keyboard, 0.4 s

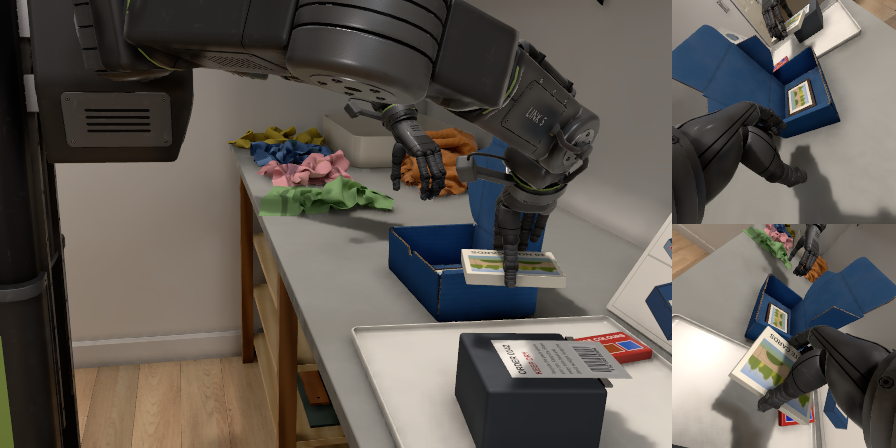R 209 269 757, 0 100 0, 11 0 99, 81, tips 14 -2 106, 17 94 102, 3 93 104, -12 91 102, -26 93 82. L 137 274 1147, 0 100 0, -60 0 80, 61, tips 13 -3 104, 18 -76 105, 3 -76 105, -11 -76 102, -23 -78 91. Base. Camera 390, 1 28 96, 100 -3 0

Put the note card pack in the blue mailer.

R> a5 f2 w7 e23 x13 L> x1
